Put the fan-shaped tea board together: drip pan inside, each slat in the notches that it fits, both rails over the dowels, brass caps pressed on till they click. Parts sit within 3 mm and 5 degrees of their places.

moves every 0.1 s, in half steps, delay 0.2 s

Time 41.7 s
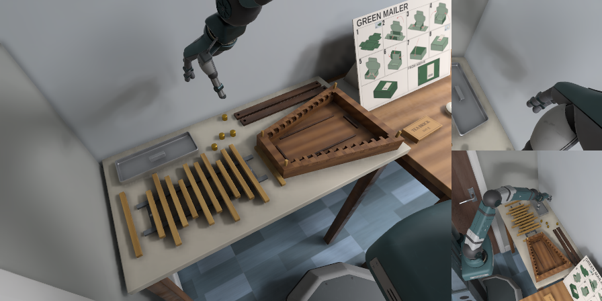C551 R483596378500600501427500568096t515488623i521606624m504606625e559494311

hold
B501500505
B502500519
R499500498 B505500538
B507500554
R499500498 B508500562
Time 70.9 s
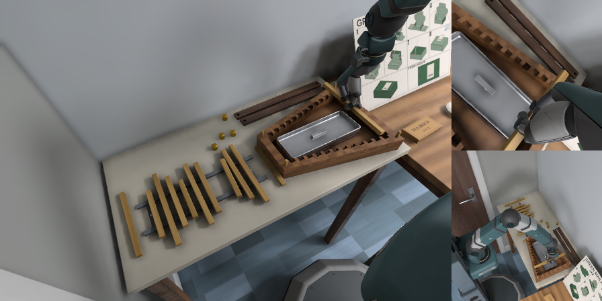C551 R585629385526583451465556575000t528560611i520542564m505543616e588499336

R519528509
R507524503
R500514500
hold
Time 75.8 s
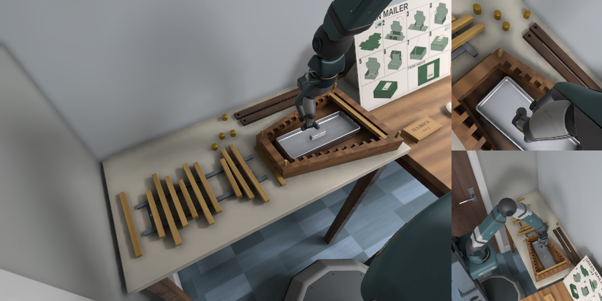C551 R550632367524582448465557574000t534562609i520542564m505543614e571498331

R399502451
R399502451501502502500
R399502451
R400504449500504503500
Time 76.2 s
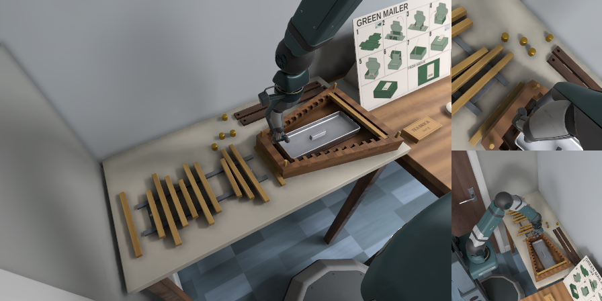C551 R526632356523582448465557575000t534562609i520542564m505543614e557499324

R401506450
R401510450
R399510451500502503500
R399510451
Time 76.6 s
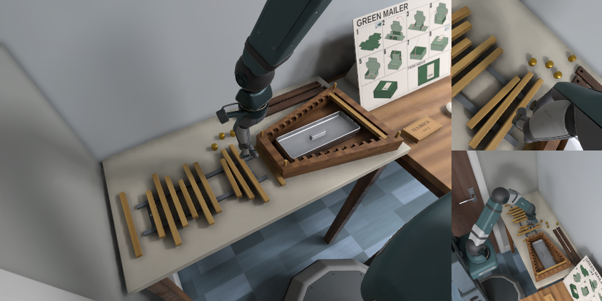C551 R507633346521582448466556575000t534562609i520542564m505543614e548501320

R399510451500502503500
R401510450
R402510452500502503500
R406510454
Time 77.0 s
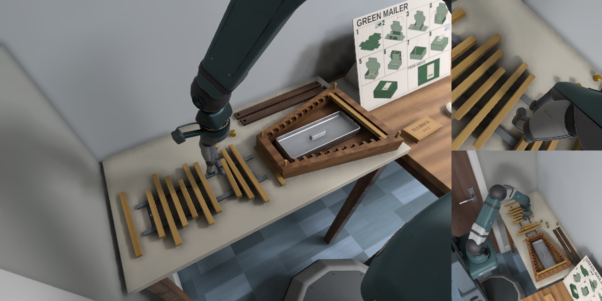C551 R486635336520582447466556575000t534562609i520542564m505543614e537506314

R417510459500502503500
R429508465
R439508470
R447508474
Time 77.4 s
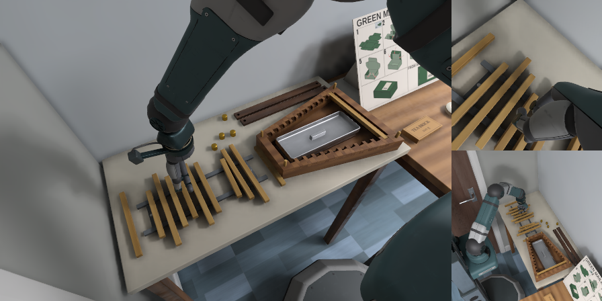C551 R465637326518582446466556575000t534562609i520542564m505543614e526516307

R462508481500502500500
R474506487
R487504495
hold
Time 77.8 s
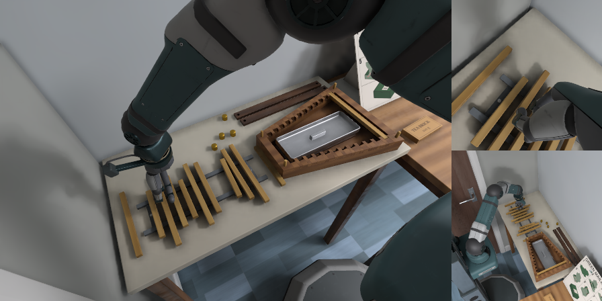C551 R456639321518582446467557575000t534562609i520542564m505543614e522521305

hold
hold
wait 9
R500512500
R499522498501500502500
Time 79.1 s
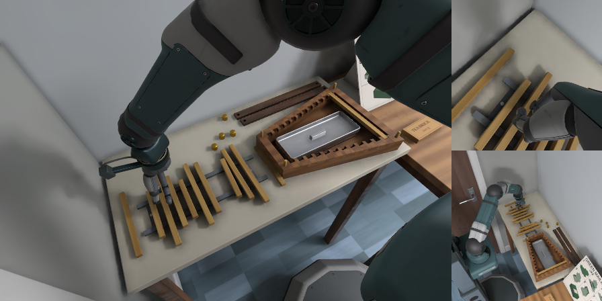C551 R456639321518582446467557575000t534562609i520542564m505543614e522522305

R499526498
R500522500
R500520500
R500518500
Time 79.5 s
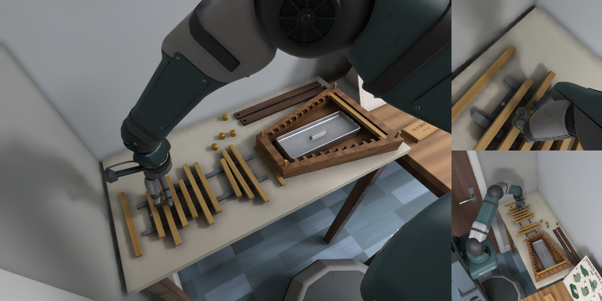C551 R455643321517583446466556576000t534562609i520542564m505543614e520524305

R500518500
R503516500
hold
Rt501501499
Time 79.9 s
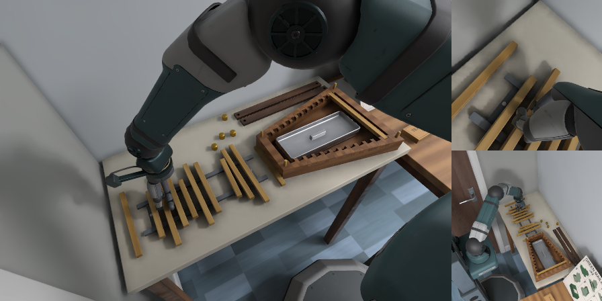C551 R455647321517583446466556576000t534562609i520542564m505543614e519527306

Rt503501499
Rm500500501
Rt499501500
Rt492501501
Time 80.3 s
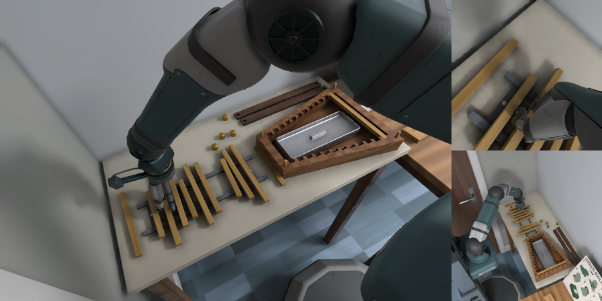C551 R456648321517583446466556576000t535562609i520542564m505543614e519527306

Rm500500499
Rt493501500
Rt493501500
Rm500500499
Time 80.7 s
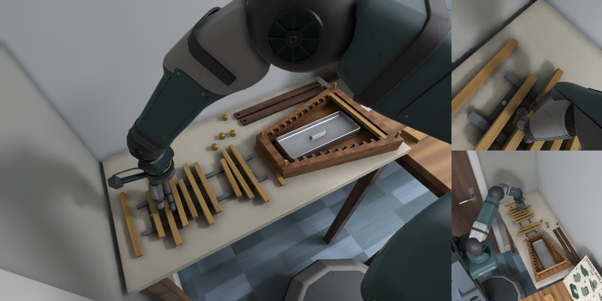C551 R456648321517583446466556576000t532562609i520542564m505543614e519527306

hold
Rt494501499
Rm500499500
Rm500499501
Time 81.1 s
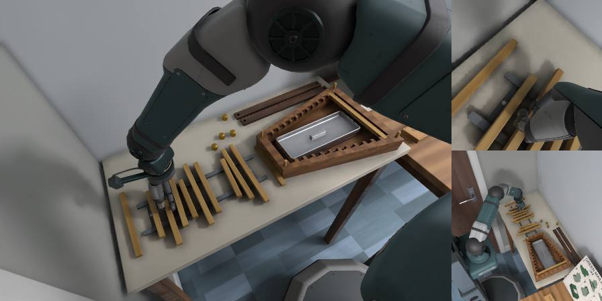C551 R456648321517583446466556576000t531562609i520542564m505543613e519527306

hold
hold
R500492500
R500480500
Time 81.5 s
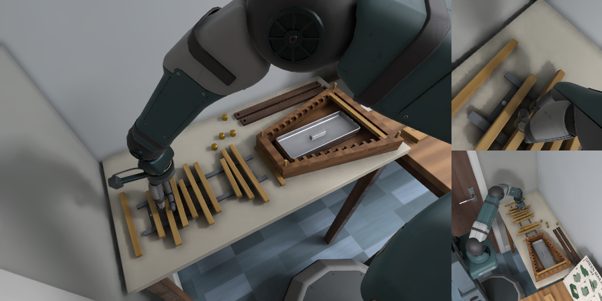C551 R456648321517583446466556576000t530562609i520542564m505543614e519527306

R503470500
R507466503
R520466511
R538470519
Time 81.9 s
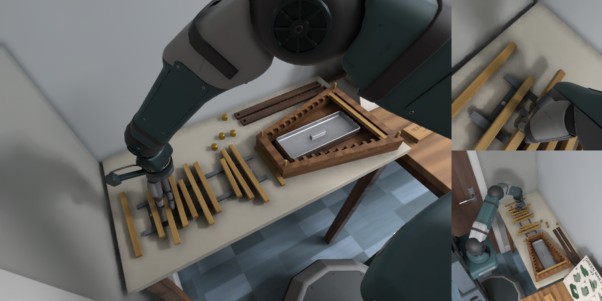C551 R456645321517583446466556576000t530562609i520542564m505543615e520525305

R558476530
R574482536
R586484542500498497500
R593484544
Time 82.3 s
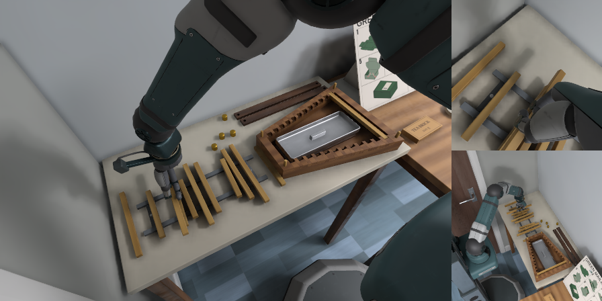C551 R463638325517583447466556576000t530562609i520542564m505543615e525517307

R597484547
R597484547
R595484548502498499500
R595484548
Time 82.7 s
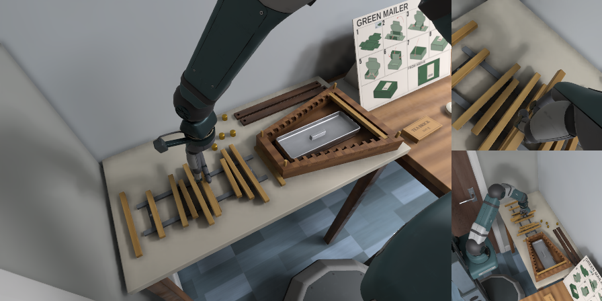C551 R482635334518583447466556576000t530562609i520542564m505543615e535508312

R594484546
R592484543
R586488542500498497500
R582490540
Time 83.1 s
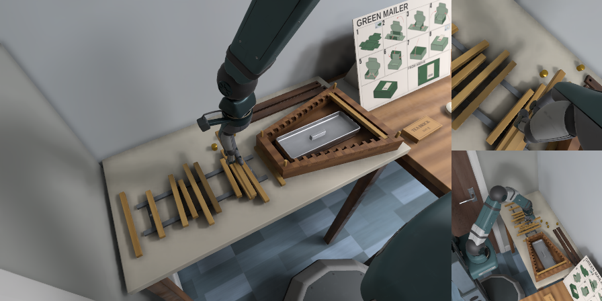C551 R502632344519583448466555576000t530562609i520542564m505543615e546501317

R581494541
R583496541
R589500542502500499500
R594500546502498499500
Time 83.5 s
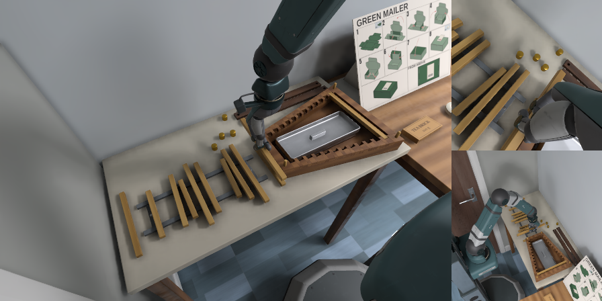C551 R520630353520584449466555576000t530562609i520542564m505543615e555497321

R597500547
R598500548500498497500
R598500548
R598500548
